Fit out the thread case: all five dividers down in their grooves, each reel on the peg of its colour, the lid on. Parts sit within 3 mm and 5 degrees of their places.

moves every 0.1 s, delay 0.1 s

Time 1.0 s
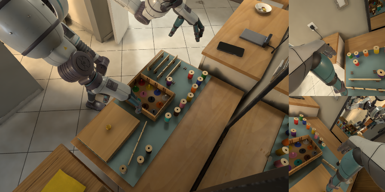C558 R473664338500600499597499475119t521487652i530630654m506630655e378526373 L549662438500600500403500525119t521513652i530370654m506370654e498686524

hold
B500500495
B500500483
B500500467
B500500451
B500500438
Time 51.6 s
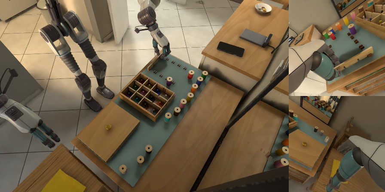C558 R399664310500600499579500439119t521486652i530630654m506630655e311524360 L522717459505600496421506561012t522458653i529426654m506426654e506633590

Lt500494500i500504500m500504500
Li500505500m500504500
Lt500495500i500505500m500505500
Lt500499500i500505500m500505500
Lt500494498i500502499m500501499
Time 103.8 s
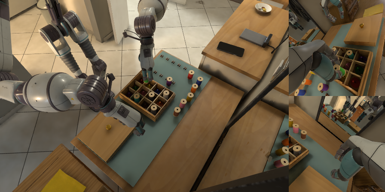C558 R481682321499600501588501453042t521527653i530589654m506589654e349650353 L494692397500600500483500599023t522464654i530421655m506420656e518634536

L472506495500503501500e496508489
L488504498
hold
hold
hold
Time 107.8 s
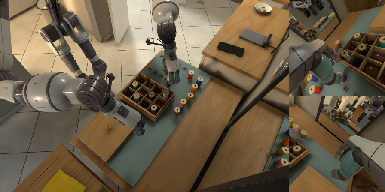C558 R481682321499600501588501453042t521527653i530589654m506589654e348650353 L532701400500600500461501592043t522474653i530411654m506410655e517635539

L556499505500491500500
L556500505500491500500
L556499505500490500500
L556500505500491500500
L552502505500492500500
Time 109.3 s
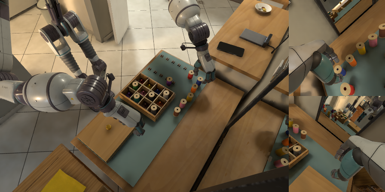C558 R481682321499600501588501453042t521527653i530589654m506589654e348650353 L576709403499600500440499580043t522474653i530411654m506410655e518633529

hold
hold
L500500500
hold
L500501500t500492500i500504500m500505500
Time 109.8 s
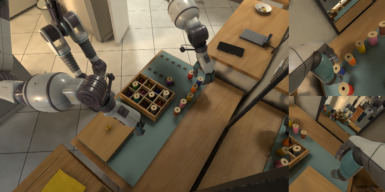C558 R481682321499600501588501453042t521527653i530589654m506589654e348650353 L576710403500600500440500580043t522474653i530411654m506410655e517634529

Lm500504501
Lt500492500m500504500
Lt501495500i500504500m500505500
Lm500506499
Li500504500
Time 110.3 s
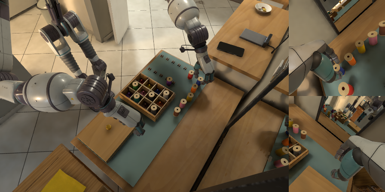C558 R481682321499600501588501453042t521527653i530589654m506589654e348650353 L576711403500600500440500580028t522465653i530416654m506417655e517634529

Li500504500m500504499
Lt500497500m500506499
Lt499495499
Lt499493499i500502500m500506499
Lt499492498i499503500
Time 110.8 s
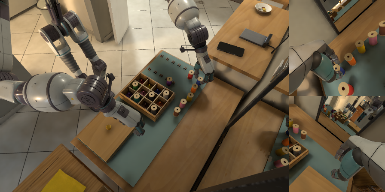C558 R481682321499600501588501453042t521527653i530589654m506589654e348650353 L576711403500600500440500580024t523465654i530420655m506421655e517634529

Lt499491498m501505498
hold
L500499500
L500492500t498499499i501500499m500500499
L500483500t498498499
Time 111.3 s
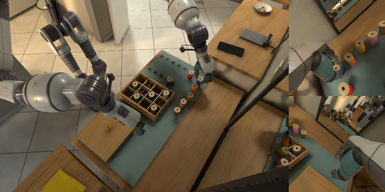C558 R481682321499600501588501453042t521527653i530589654m506589654e348650353 L576710403500600500440500580023t522464654i529421655m506421655e517634529

L500469500t498497499
L498461499t499495499i501500500m499502499
L494462498500502500500t499493499i500501500m499504498e507482506
L485471496500504501500t500492499i500502501m500505498
L470485493501508501500
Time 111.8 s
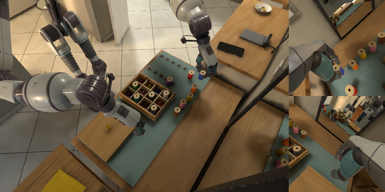C558 R481682321499600501588501453042t521527653i530589654m506589654e348650353 L575696403500600500441500581024t521464653i531420654m505419655e520628532

L455495488500511501500
L446501487500513500500t499500499i499500499m501502500
L444500487500513500500i498498500m502504500e499503502
L445499487500513500500i498497500m502505500e500501499
L445499486500513501500t500497499i499499499m501506499e499502496
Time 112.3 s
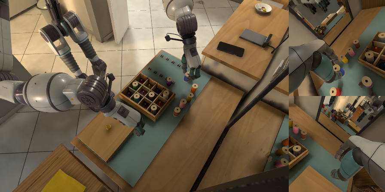C558 R481682321499600501588501453042t521527653i530589654m506589654e348650353 L550692397500600500459500591025t521465653i529419655m506420655e520628534

L444502486500513501500t500494499i501501499m500506498e498505494
L444500486500513501500t500492499i501502500m499505498e498504492
L445500486500513501500e498504490
L447501487500513501500e498504489
L460503491500510501500
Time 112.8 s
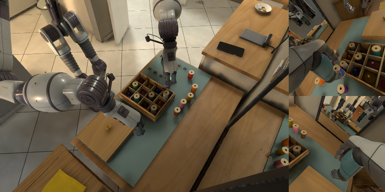C558 R481682321499600501588501453042t521527653i530589654m506589654e349650353 L522692390500600500480500598024t521464653i530420655m506420656e519630531

L475505494500507501500
L489505497
hold
hold
hold
